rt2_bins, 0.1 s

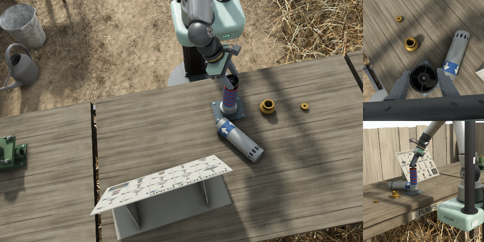R 520 36 221, 25 43 -86, 87 -50 0, 49. Base. Camera 1102 -170 1124, -45 1 -89, 17 98 -8

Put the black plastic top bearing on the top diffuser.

0 128 128 125 128 128 128 177 128 128 128
